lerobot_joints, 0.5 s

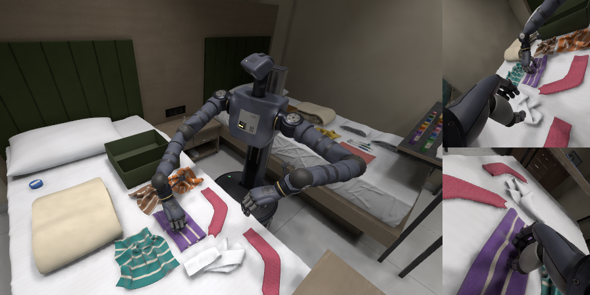R joints 72 3 -85 30 112 -58 -67, 663 7 598, 0 0 -100, 17 99 0, 34, tips 15 20 124, 21 70 125, 4 70 125, -12 68 122, -28 69 109. L joints 70 73 -64 104 105 -55 -26, 531 289 803, 11 -13 -99, -63 76 -17, 38, tips 15 -20 125, 21 -74 125, 4 -74 125, -13 -74 122, -28 -76 109. Torso joints 465. Base. Camera 1055 478 1437, -68 -47 -56, -60 79 7
{"right_j1.pos": 72.3, "right_j2.pos": 3.1, "right_j3.pos": -84.7, "right_j4.pos": 30.4, "right_j5.pos": 112.0, "right_j6.pos": -57.5, "right_j7.pos": -66.6, "right_grip.pos": 36, "right_thumb_x.pos": 15.0, "right_thumb_y.pos": 20.5, "right_thumb_z.pos": 124.4, "right_index_x.pos": 21.3, "right_index_y.pos": 69.5, "right_index_z.pos": 125.2, "right_middle_x.pos": 3.9, "right_middle_y.pos": 69.6, "right_middle_z.pos": 125.3, "right_ring_x.pos": -12.2, "right_ring_y.pos": 67.9, "right_ring_z.pos": 121.7, "right_little_x.pos": -27.8, "right_little_y.pos": 69.2, "right_little_z.pos": 109.3, "left_j1.pos": 69.7, "left_j2.pos": 73.3, "left_j3.pos": -63.6, "left_j4.pos": 104.1, "left_j5.pos": 105.0, "left_j6.pos": -54.8, "left_j7.pos": -26.1, "left_grip.pos": 40, "left_thumb_x.pos": 15.1, "left_thumb_y.pos": -20.1, "left_thumb_z.pos": 124.6, "left_index_x.pos": 21.0, "left_index_y.pos": -73.5, "left_index_z.pos": 125.3, "left_middle_x.pos": 3.9, "left_middle_y.pos": -73.6, "left_middle_z.pos": 125.3, "left_ring_x.pos": -12.8, "left_ring_y.pos": -73.7, "left_ring_z.pos": 122.0, "left_little_x.pos": -27.8, "left_little_y.pos": -75.6, "left_little_z.pos": 109.3, "t1.pos": 465.4, "forward.pos": 0.0, "left.pos": 0.0, "turn_left.pos": 0.0}

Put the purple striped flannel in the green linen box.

{"right_j1.pos": 72.3, "right_j2.pos": 3.0, "right_j3.pos": -84.7, "right_j4.pos": 30.2, "right_j5.pos": 112.0, "right_j6.pos": -57.5, "right_j7.pos": -66.6, "right_grip.pos": 18, "right_thumb_x.pos": 15.0, "right_thumb_y.pos": 29.8, "right_thumb_z.pos": 124.5, "right_index_x.pos": 21.2, "right_index_y.pos": 61.1, "right_index_z.pos": 125.3, "right_middle_x.pos": 3.9, "right_middle_y.pos": 59.5, "right_middle_z.pos": 125.5, "right_ring_x.pos": -12.2, "right_ring_y.pos": 58.3, "right_ring_z.pos": 121.8, "right_little_x.pos": -27.9, "right_little_y.pos": 58.5, "right_little_z.pos": 109.3, "left_j1.pos": 69.7, "left_j2.pos": 73.3, "left_j3.pos": -63.6, "left_j4.pos": 104.1, "left_j5.pos": 105.0, "left_j6.pos": -54.8, "left_j7.pos": -26.1, "left_grip.pos": 40, "left_thumb_x.pos": 15.2, "left_thumb_y.pos": -19.9, "left_thumb_z.pos": 124.6, "left_index_x.pos": 21.4, "left_index_y.pos": -73.8, "left_index_z.pos": 125.1, "left_middle_x.pos": 3.8, "left_middle_y.pos": -73.5, "left_middle_z.pos": 125.4, "left_ring_x.pos": -12.8, "left_ring_y.pos": -73.9, "left_ring_z.pos": 122.1, "left_little_x.pos": -28.1, "left_little_y.pos": -76.3, "left_little_z.pos": 109.4, "t1.pos": 465.3, "forward.pos": 0.1, "left.pos": 0.0, "turn_left.pos": 0.0}
